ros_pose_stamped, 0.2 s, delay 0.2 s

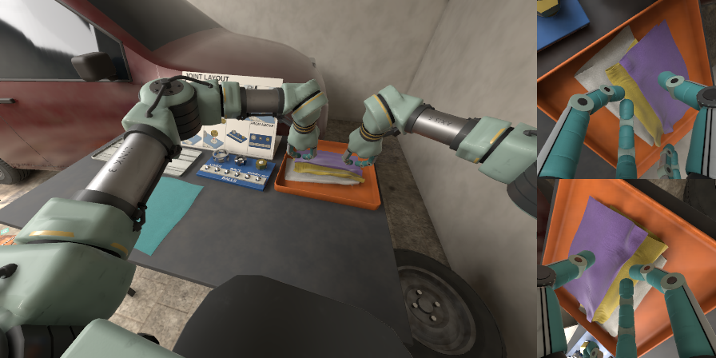R 691 -81 91, 43 2 -90, -90 -4 -43, 33, tips 0 -49 146, 10 6 147, -10 6 147. L 665 89 98, 43 2 -90, 90 5 43, 31, tips 0 49 147, 10 -5 147, -10 -6 147. Base. Head 18 42. Camera 107 26 483, 70 23 -67, 31 -95 0
right_pose: {position: {x: 0.6914, y: -0.0812, z: 0.0910}, orientation: {x: -0.706, y: 0.673, z: -0.152, w: 0.160}}
right_gripper: {position: 0.0326}
right_thumb: {thumb_x: 0.0000, thumb_y: -0.0488, thumb_z: 0.1464}
right_index: {index_x: 0.0104, index_y: 0.0063, index_z: 0.1471}
right_middle: {middle_x: -0.0103, middle_y: 0.0060, middle_z: 0.1472}
left_pose: {position: {x: 0.6650, y: 0.0888, z: 0.0981}, orientation: {x: 0.672, y: 0.707, z: 0.160, w: 0.153}}
left_gripper: {position: 0.0315}
left_thumb: {thumb_x: 0.0000, thumb_y: 0.0488, thumb_z: 0.1465}
left_index: {index_x: 0.0095, index_y: -0.0055, index_z: 0.1471}
left_middle: {middle_x: -0.0099, middle_y: -0.0056, middle_z: 0.1470}
base: {forward: 0.0000, left: 0.0000, turn_left: 0.000}
head: {pan: 0.314, tilt: 0.732}

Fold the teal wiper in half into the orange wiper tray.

right_pose: {position: {x: 0.6761, y: -0.0818, z: 0.1204}, orientation: {x: -0.710, y: 0.677, z: -0.133, w: 0.139}}
right_gripper: {position: 0.0327}
right_thumb: {thumb_x: 0.0000, thumb_y: -0.0488, thumb_z: 0.1462}
right_index: {index_x: 0.0106, index_y: 0.0062, index_z: 0.1470}
right_middle: {middle_x: -0.0105, middle_y: 0.0059, middle_z: 0.1471}
left_pose: {position: {x: 0.6498, y: 0.0878, z: 0.1269}, orientation: {x: 0.677, y: 0.711, z: 0.140, w: 0.130}}
left_gripper: {position: 0.0316}
left_thumb: {thumb_x: 0.0000, thumb_y: 0.0489, thumb_z: 0.1471}
left_index: {index_x: 0.0097, index_y: -0.0054, index_z: 0.1471}
left_middle: {middle_x: -0.0101, middle_y: -0.0055, middle_z: 0.1470}
base: {forward: 0.0000, left: -0.0001, turn_left: 0.000}
